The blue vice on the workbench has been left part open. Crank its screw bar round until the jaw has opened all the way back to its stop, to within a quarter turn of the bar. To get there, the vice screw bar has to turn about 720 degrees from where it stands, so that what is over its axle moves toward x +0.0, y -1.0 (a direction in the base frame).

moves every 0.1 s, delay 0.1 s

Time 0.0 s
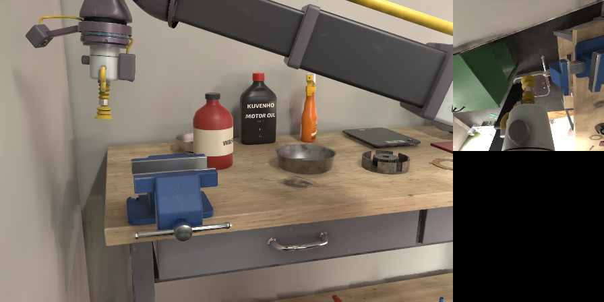C516 R457529399493599490482509598040e484489402

hold
R503502501504499500500
R507506503509497500500
R511510504514495500500
R513513505517495499500
R515515505519495499500
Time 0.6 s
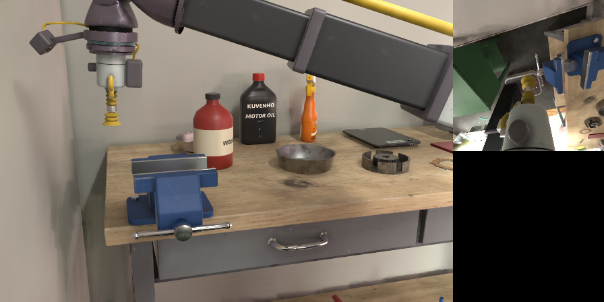C516 R461533400494600507476492597040e488492396

R517516506519494499500
R519517507519494499500
R519518507520494499500
R520519507520494499500
R521519507520494499500
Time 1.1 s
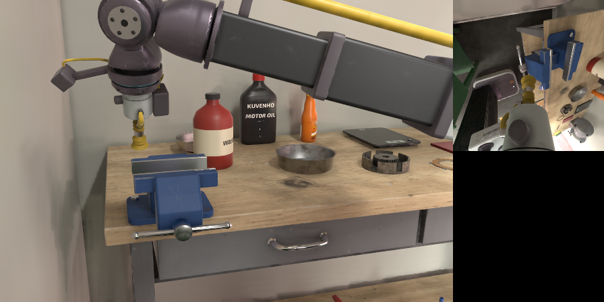C516 R470542403493591540466460585040e498504385

R521520508519494498500
R520520507519495498500
R520520507520495498500
R520519507520495498500
R519518507520495498500
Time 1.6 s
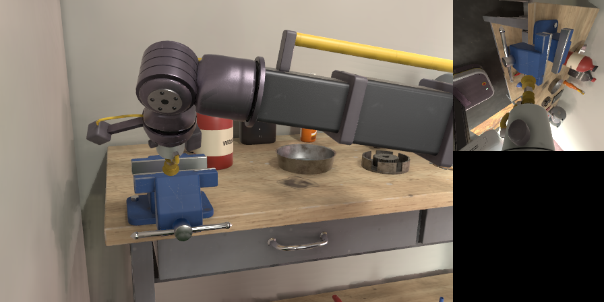C516 R482554408490570571456433560040e510521377

R518518507519495498500
R517517507519495498500
R516516507520495498500
R514515507520495498500
R513515507520495498500
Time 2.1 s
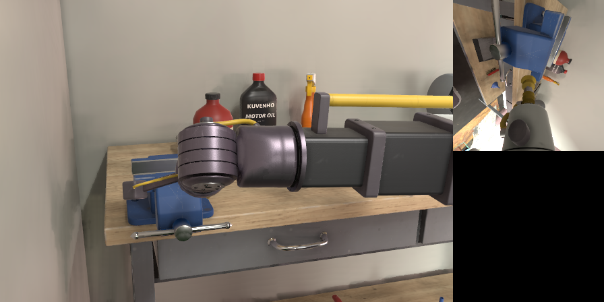C516 R490562411485542589449419530040e521540372

R512514508519495498500
R511513508519495497500
R510511507519496497500
R508511507519496498500
R507509506517496498500
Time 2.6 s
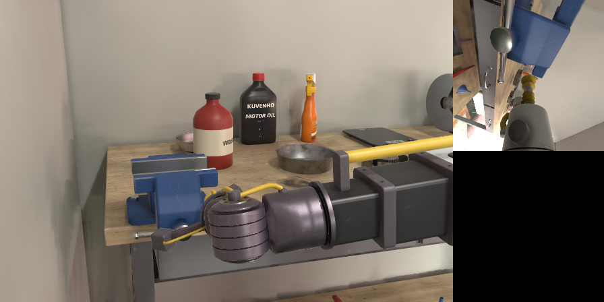C516 R494568415479514597445416500040e529558372

R506508505514497498500
R504505504510498499500
hold
hold
hold
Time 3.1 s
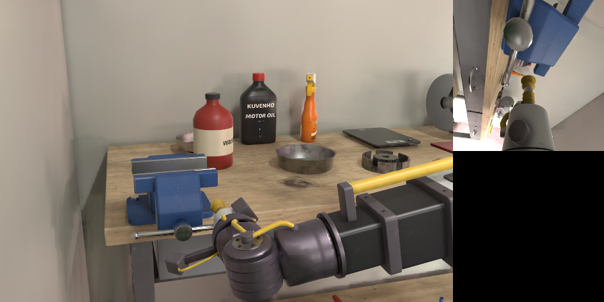C516 R496570416476500597444418486040e532565373

R500502500
R499511503
R498523506
R498532505
R496536500
R485541496
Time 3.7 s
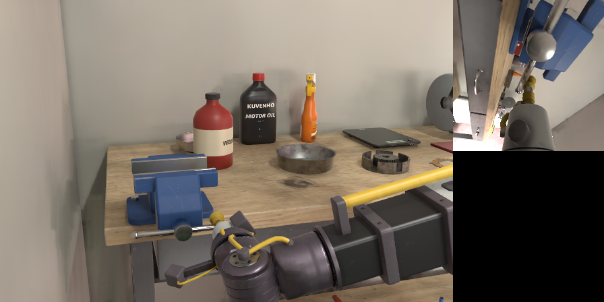C516 R495579418476499597444418486040e531575374

R471540492
R457529489
R449513487
R449492487
R454475487
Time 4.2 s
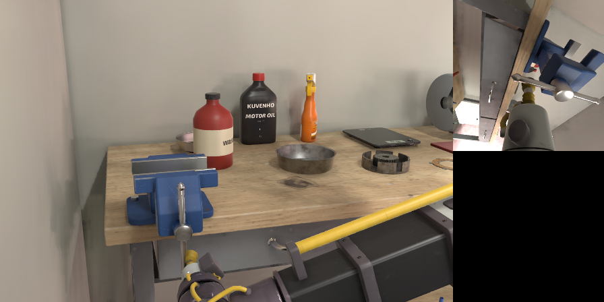C516 R478592413476500597444418486040e511584370

R468459491
R483449495
R504447501
R522451505
R539464509
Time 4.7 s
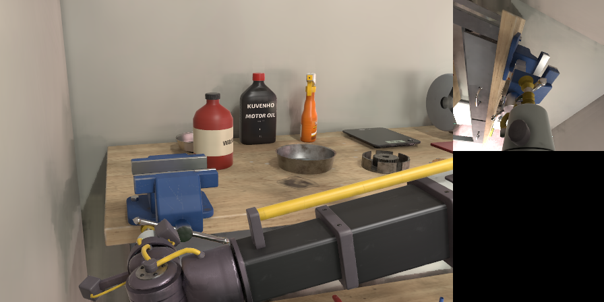C516 R470571411476500597444418486040e507565368

R549479512
R552501513
R549519512
R538536509
R524547505
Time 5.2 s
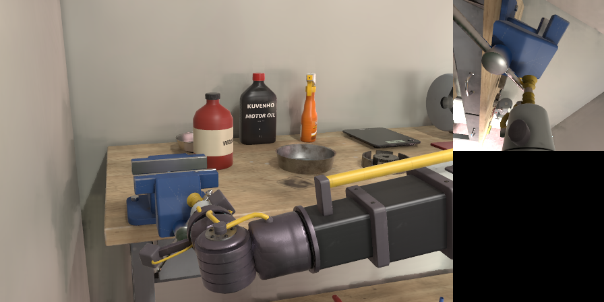C516 R492569416476500597444418486040e529566373

R503553500
R485551496
R467541492
R455527488
R448507487
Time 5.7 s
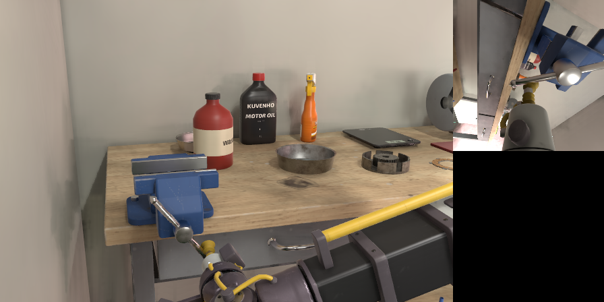C516 R487591414476499597444418486040e520584371

R449489487
R458470489
R471456492
R490448497
R508447501
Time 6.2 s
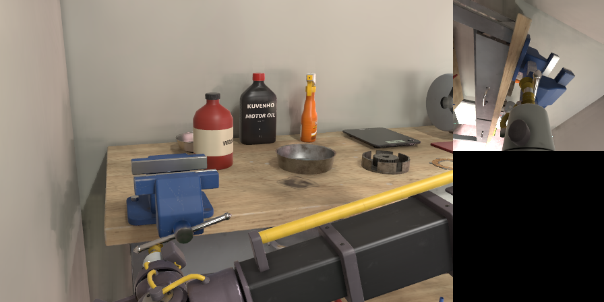C516 R468580409476500597444418486040e504572366

R528456506
R542468510
R551488512
R552505512
R543520510
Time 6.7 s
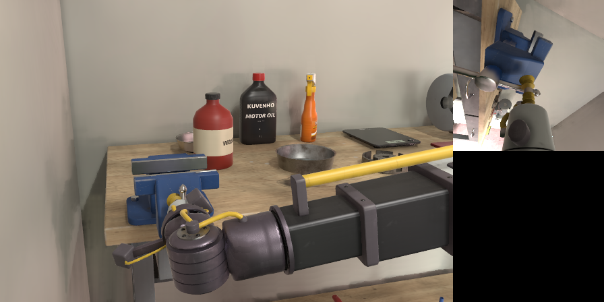C516 R485565412475500597444418486040e523561370

R530527508
R518526505
R510520503
R504511501
R501505501
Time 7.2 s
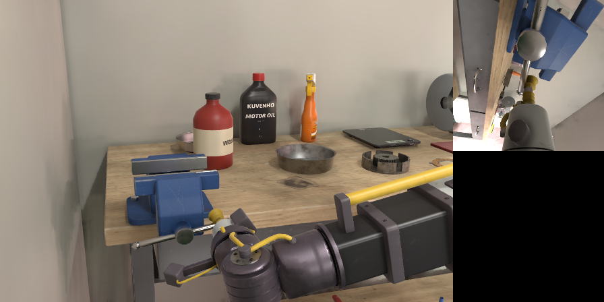C516 R496575415476500597444418486040e532570372

hold
hold
hold
R501493499496498499500
R501485497492497498500
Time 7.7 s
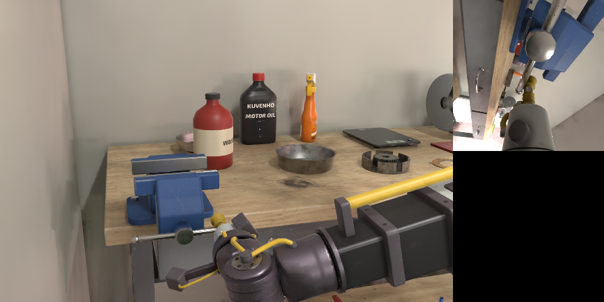C516 R496576415476500597444418486040e532568372

R502477492487495497500
R502474486484494496500
R503473478482493495500
R504474472481493495500
R503475469481494495500
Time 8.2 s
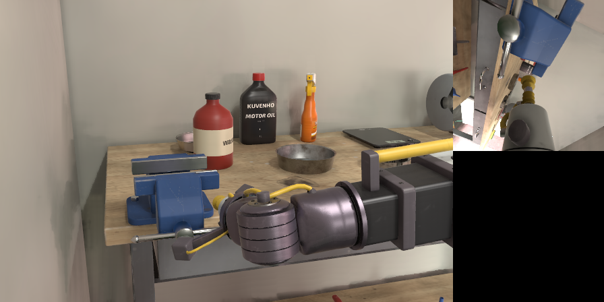C516 R497564408467527591439421502040e538546369

R502477469481494495500
R501480469481493495500
R501482472482493496500
R500486477484494496500
R499489483486496497500
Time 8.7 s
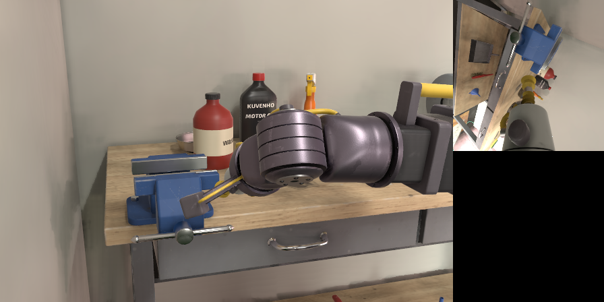C516 R498553393461558572431430519040e541527364

R499494491492498498500
R500498497497499499500
hold
hold
hold
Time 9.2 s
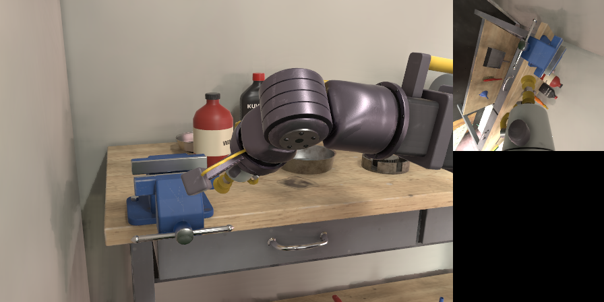C516 R498551389461565565429434524040e541523364

hold
hold
hold
hold
hold
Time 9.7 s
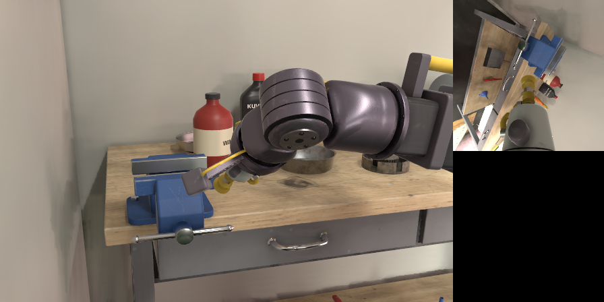C516 R498551389461565565429434524040e541523364

hold
hold
hold
hold
hold
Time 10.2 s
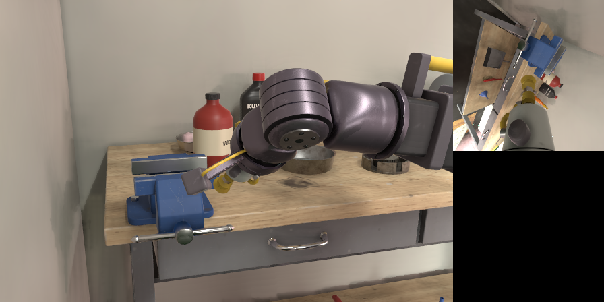C516 R498551389461565565429434524040e541523364

done
